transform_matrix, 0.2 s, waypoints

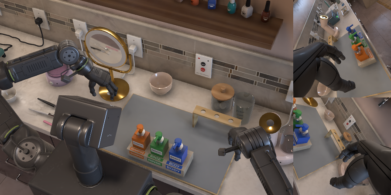R 393 -271 1135, 0 0 -100, 87 50 1, 46, tips 12 10 104, 20 68 105, 5 69 106, -8 34 55, -18 33 50. L 425 219 1130, 0 0 -100, -26 97 0, 52, tips 13 -7 105, 20 -72 105, 5 -71 105, -8 -34 55, -18 -32 50. Base. Camera -331 -415 2192, 57 34 -75, 46 -89 -6
right matrix: -0.497 0.868 0.004 0.393 0.868 0.497 0.005 -0.271 0.002 0.006 -1.000 1.135; gripper: 0.046; thumb: 0.012 0.010 0.104; index: 0.020 0.068 0.105; middle: 0.005 0.069 0.106; ring: -0.008 0.034 0.055; little: -0.018 0.033 0.050
left matrix: -0.966 -0.257 -0.004 0.425 -0.257 0.966 0.003 0.219 0.003 0.004 -1.000 1.130; gripper: 0.052; thumb: 0.013 -0.007 0.105; index: 0.020 -0.072 0.105; middle: 0.005 -0.071 0.105; ring: -0.008 -0.034 0.055; little: -0.018 -0.032 0.050
base: 0.000 0.000 0.000

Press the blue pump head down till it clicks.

done
